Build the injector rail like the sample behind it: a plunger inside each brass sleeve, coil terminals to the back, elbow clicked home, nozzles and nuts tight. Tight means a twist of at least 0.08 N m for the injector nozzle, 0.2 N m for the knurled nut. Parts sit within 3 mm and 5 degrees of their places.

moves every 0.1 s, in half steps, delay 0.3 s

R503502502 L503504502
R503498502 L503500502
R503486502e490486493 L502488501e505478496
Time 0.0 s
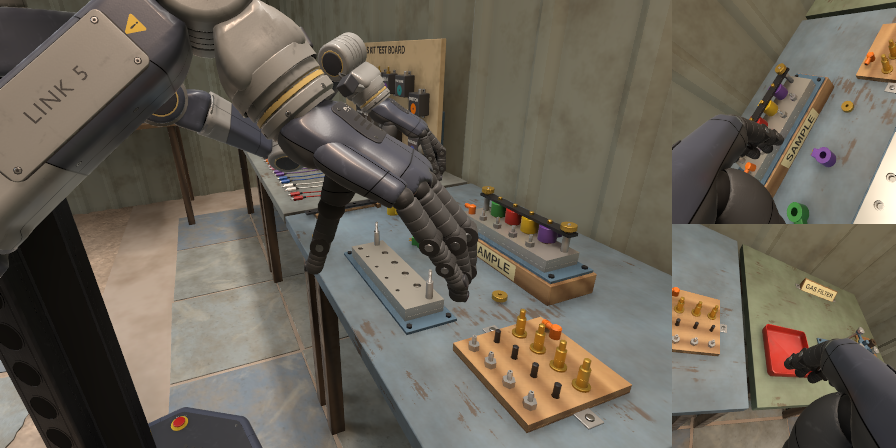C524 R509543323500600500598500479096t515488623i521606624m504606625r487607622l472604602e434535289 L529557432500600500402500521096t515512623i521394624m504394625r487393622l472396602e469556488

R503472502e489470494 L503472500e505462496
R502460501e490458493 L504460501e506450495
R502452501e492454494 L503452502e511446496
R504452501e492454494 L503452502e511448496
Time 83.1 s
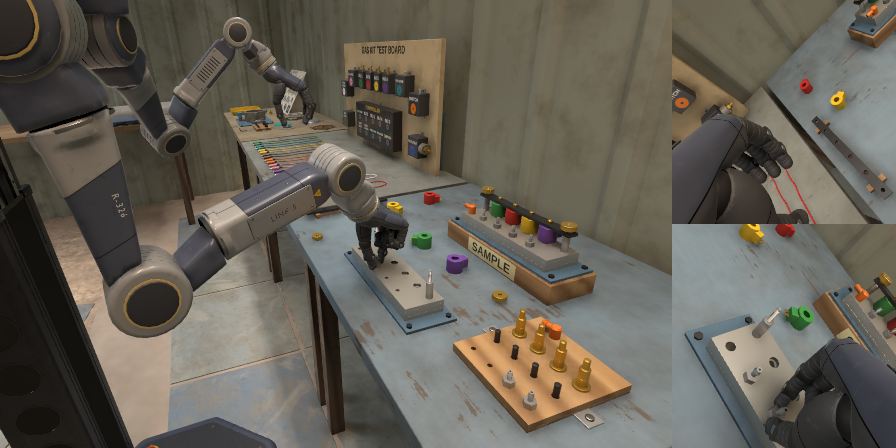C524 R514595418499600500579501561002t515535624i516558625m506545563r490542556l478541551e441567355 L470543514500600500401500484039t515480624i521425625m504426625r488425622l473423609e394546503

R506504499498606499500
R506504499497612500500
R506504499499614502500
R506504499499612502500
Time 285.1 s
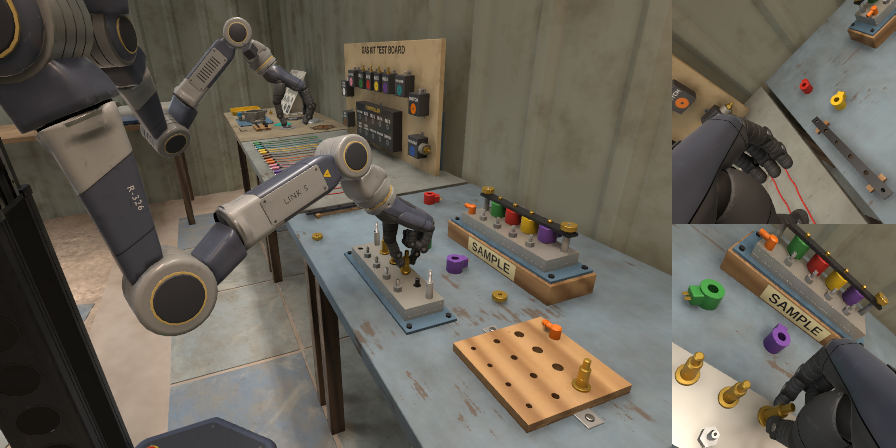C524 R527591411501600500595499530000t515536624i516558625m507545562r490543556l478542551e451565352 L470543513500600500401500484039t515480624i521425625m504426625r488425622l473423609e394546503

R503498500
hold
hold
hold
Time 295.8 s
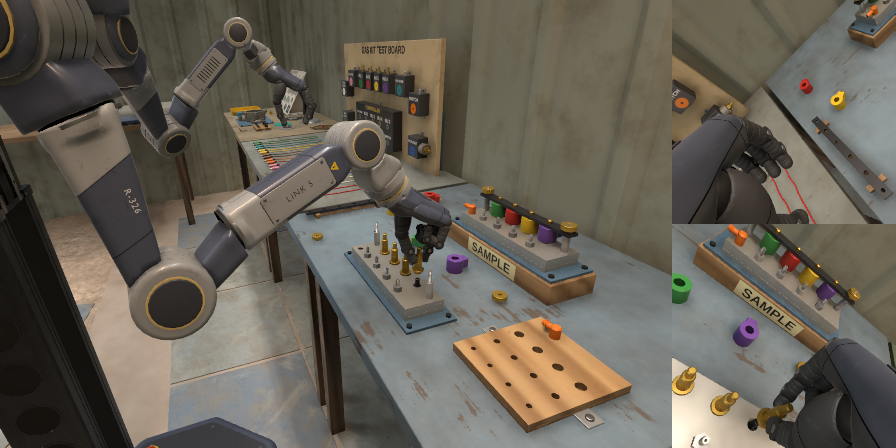C524 R531585401500600500595500531001t515535624i516557626m507545563r490542556l478542551e451565351 L470543514500600500401500484039t515480624i521425625m504426625r488425622l473423609e394546503

R503514500
R503510500
hold
hold
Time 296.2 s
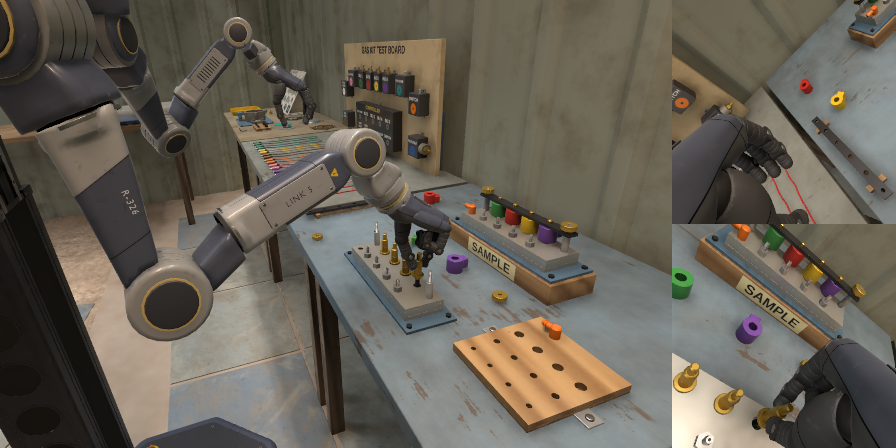C524 R531587401500600500595500531001t515535624i516557626m507545563r490542556l478542551e450565351 L470543514500600500401500484039t515480624i521425625m504426625r488425622l473423609e394546503

R504512498
R504518498
R503518500
R503514500
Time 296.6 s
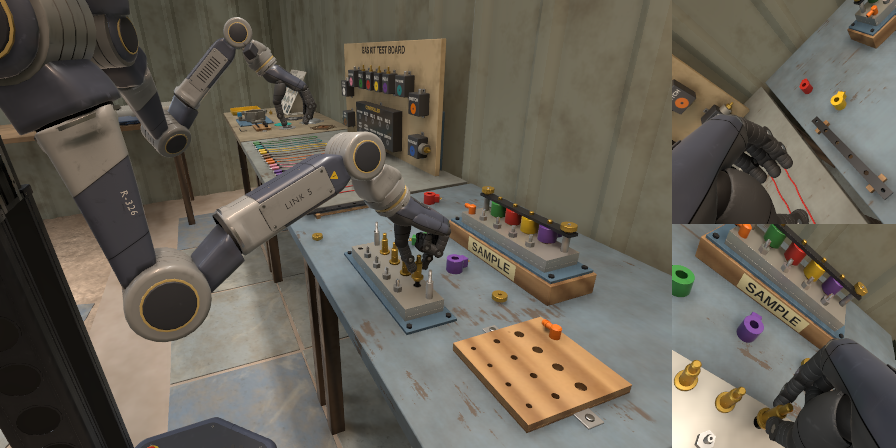C524 R531588401500600500595500531001t515535624i516557626m507545563r490542556l478542551e450565351 L470543514500600500401500484039t515480624i521425625m504426625r488425622l473423609e394546503

R504512501
R504512501
hold
R503506500
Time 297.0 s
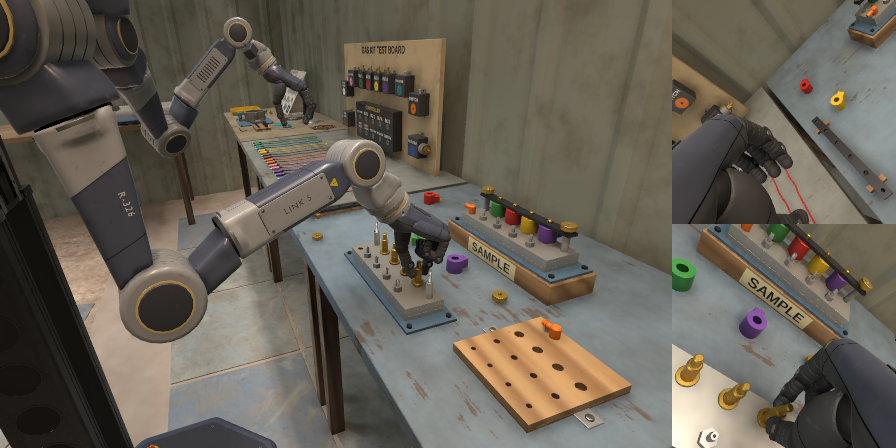C524 R531591401500600500595500531001t515535624i516557626m507545563r490542556l478542551e449566351 L470543514500600500401500484039t515480624i521425625m504426625r488425622l473423609e394546503

hold
hold
Rt502508498i501493498
Rt499500500i500499500
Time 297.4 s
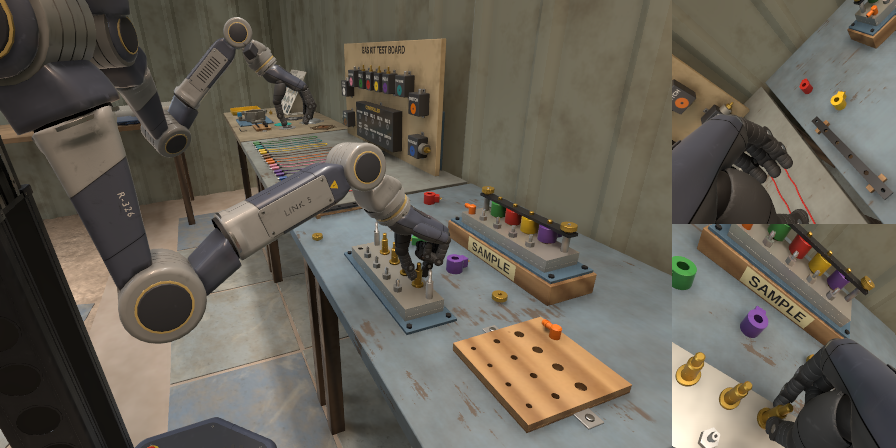C524 R531591401500600500595500531001t515535624i516557626m507545563r490542556l478542551e449566351 L470543514500600500401500484039t515480624i521425625m504426625r488425622l473423609e394546503

Rt500498500i500501500
Rt500497500i500503500
Rt500497500i499504500
Rt500493500i499509500m500500502r500499502l500499501
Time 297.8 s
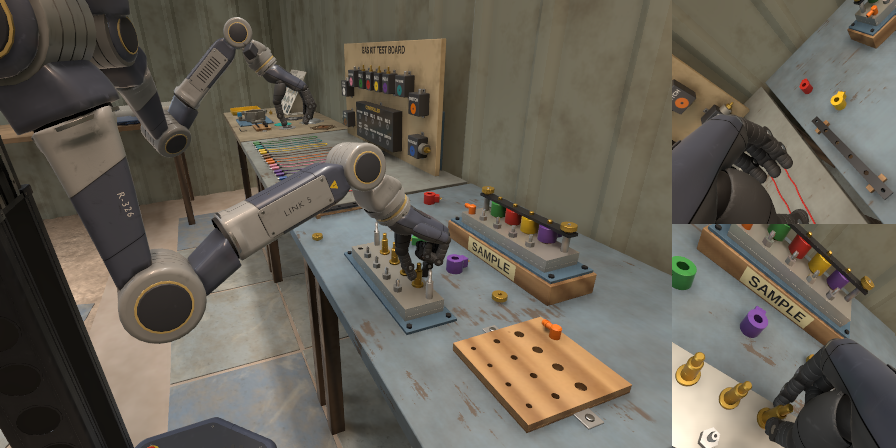C524 R531591401500600500595500531003t514533625i516558626m507545563r490542556l478542551e449566351 L470543514500600500401500484039t515480624i521425625m504426625r488425622l473423609e394546503

Rm500497504r500497503l501498505
Rt501496500m500500505r500499506l500499503
Rm500498506r500499504l501498506
Rm500500507r500499503
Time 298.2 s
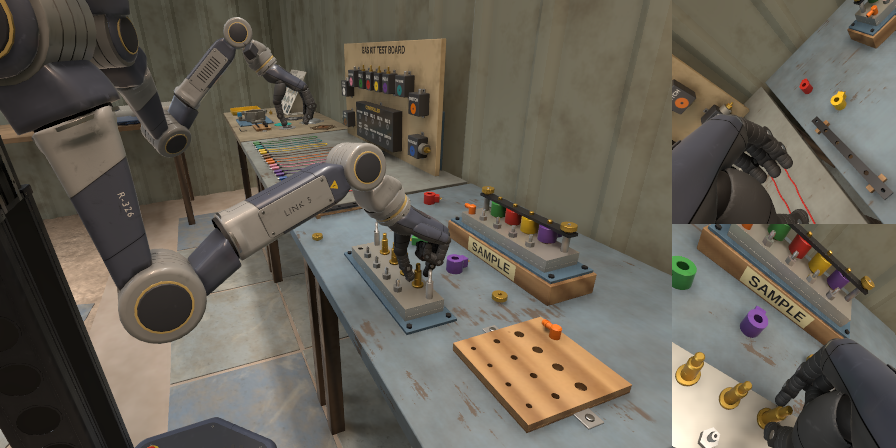C524 R531591401500600500595500531013t514527625i515566626m507544564r490541558l478541552e449566351 L470543514500600500401500484039t515480624i521425625m504426625r488425622l473423609e394546503

Ri500499499r500500502
Rm500501504r500500502l500500502
R503498500r500500502
R503486500r500500502
